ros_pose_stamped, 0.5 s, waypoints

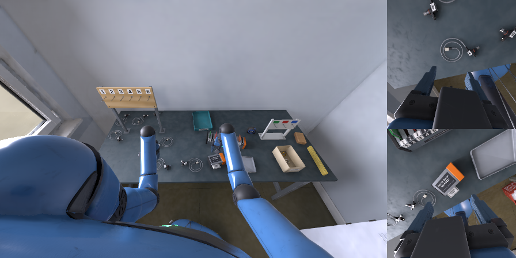R 580 25 182, 0 0 -100, 0 -100 0, 94. L 413 438 168, -6 10 -99, -15 -98 -9, 72. Base. Camera 103 30 918, 62 24 -75, 36 -93 0
right_pose: {position: {x: 0.5804, y: 0.0255, z: 0.1819}, orientation: {x: 1.000, y: 0.000, z: 0.000, w: 0.001}}
right_gripper: {position: 0.0940}
left_pose: {position: {x: 0.4130, y: 0.4384, z: 0.1676}, orientation: {x: -0.995, y: 0.074, z: 0.034, w: 0.049}}
left_gripper: {position: 0.0717}
base: {forward: 0.0000, left: 0.0000, turn_left: 0.000}

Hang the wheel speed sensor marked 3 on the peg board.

right_pose: {position: {x: 0.5809, y: 0.0247, z: 0.1816}, orientation: {x: 1.000, y: 0.000, z: 0.000, w: 0.000}}
left_pose: {position: {x: 0.4579, y: 0.3450, z: 0.1005}, orientation: {x: -0.926, y: 0.291, z: 0.182, w: 0.160}}
left_gripper: {position: 0.0437}
base: {forward: 0.0001, left: -0.0002, turn_left: 0.000}
